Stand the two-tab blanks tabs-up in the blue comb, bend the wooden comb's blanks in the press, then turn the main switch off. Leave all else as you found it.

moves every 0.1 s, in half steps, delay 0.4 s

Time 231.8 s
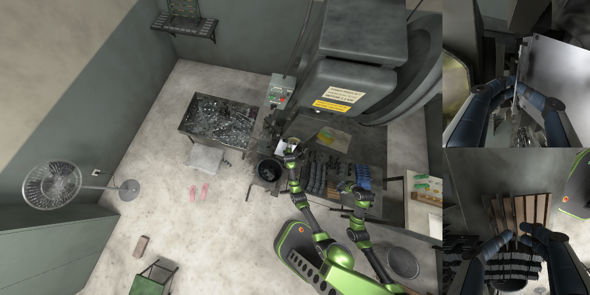C570 R720846270489599499481497402012t500485645i512514647m488514646e730841184 L632841374532532589490595469000t500506644i512494646m488493646e633841251

hold
hold
hold
hold
R502496494
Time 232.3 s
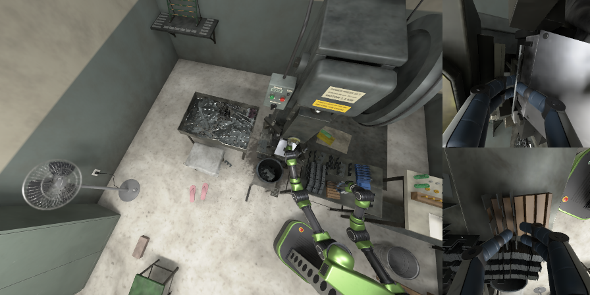C570 R720846270489599499481497402012t500485645i512514647m488514646e730841184 L634842379532532589490595469000t500506644i512494646m488494646e634834254

hold
hold
hold
hold
Li500524486
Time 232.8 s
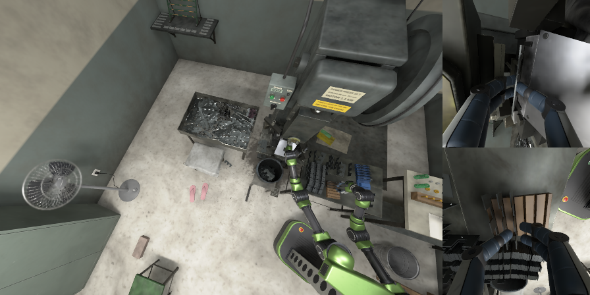C570 R720846270489599499481497402012t500485645i512514647m488514646e730841184 L634842379532532589490595469000t500506644i512494646m488494646e634834254

hold
hold
hold
hold
hold
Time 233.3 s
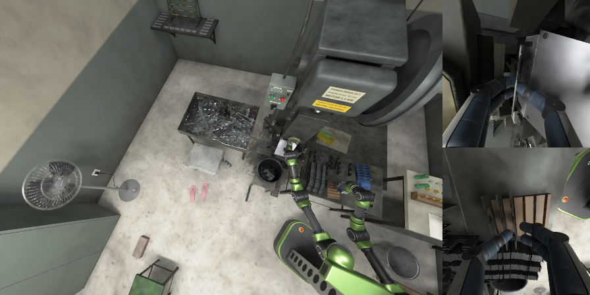C570 R721846270489599499481497402012t500485645i512514647m488514646e730842184 L634842379532532589490595469000t500507644i512494646m488494646e634834254

hold
hold
hold
hold
hold
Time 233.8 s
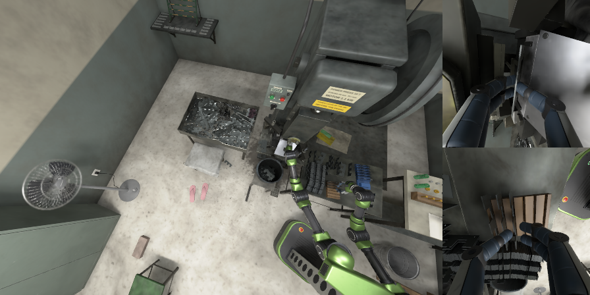C570 R721846270489599499481497402012t500485645i512514647m488514646e730842184 L634842379532532589490595469000t500507644i512494646m488494646e634834254

hold
hold
hold
hold
hold
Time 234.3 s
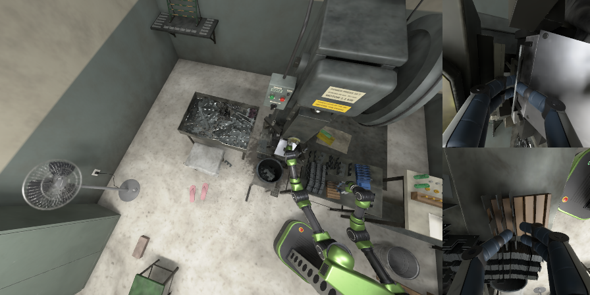C570 R721846270489599499481497402012t500485645i512514647m488514646e730842184 L634842379532532589490595469000t500507644i512494646m488494646e634834254

hold
hold
hold
hold
hold
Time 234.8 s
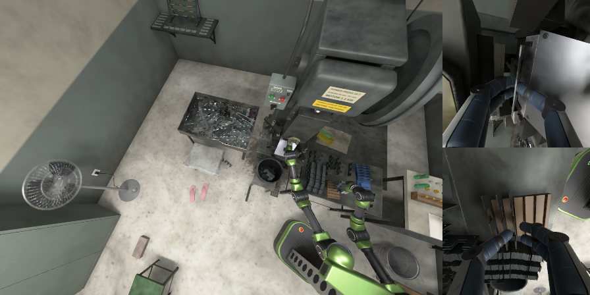C570 R721846270489599499481497402012t500485645i512514647m488514646e730842184 L634842379532532589490595469000t500507644i512494646m488494646e634834254

hold
Lt500477487
hold
hold
hold
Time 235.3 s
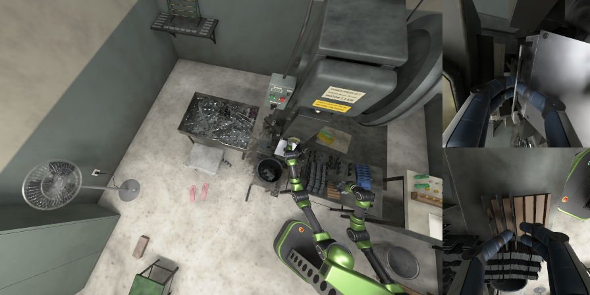C570 R721846270489599499481497402012t500485645i512514647m488514646e730842184 L634842379532532589490595469000t500507644i512494646m488494646e634834254

hold
hold
hold
R498510498 L500496500
R496520500500502498500 L500498504500498498500
